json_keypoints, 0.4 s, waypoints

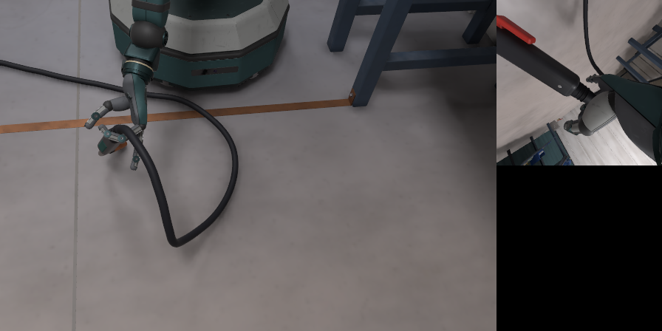R 642 -311 325, 48 -86 -18, 73 50 -46, 55, tips 15 16 124, 25 136 105, 5 37 107. Base. Camera 1278 -223 1102, -54 20 -81, 22 97 10
{"arm": {"points": [584.8, -207.5, 346.4, 614.9, -329.5, 342.3, 670.0, -291.7, 308.1], "thumb": [15.1, 16.0, 124.3], "index": [25.1, 135.7, 105.3], "middle": [5.1, 36.6, 107.5]}, "base": [0.0, 0.0, 0.000]}

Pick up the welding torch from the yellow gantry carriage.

{"arm": {"points": [573.8, -174.5, 371.0, 607.2, -295.5, 364.0, 661.4, -255.7, 332.0], "thumb": [15.2, 15.9, 124.3], "index": [25.0, 135.9, 105.2], "middle": [5.2, 34.5, 106.0]}}
